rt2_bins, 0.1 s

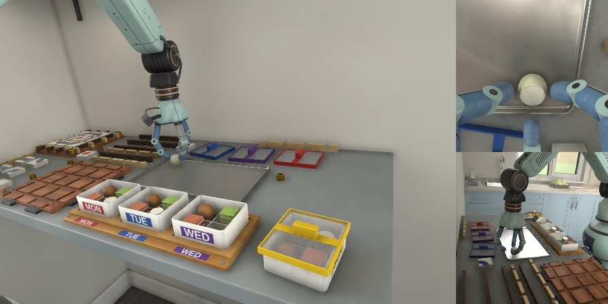R 489 259 892, -1 -1 -100, 25 97 -1, 41, tips 0 -28 146, 25 14 147, -24 14 146. Base. Camera 63 -368 1146, 66 67 -34, 68 -73 -11

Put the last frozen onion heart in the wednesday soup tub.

0 128 128 128 128 128 128 190 128 133 128 123 125 128 132 126 128 128 128 128
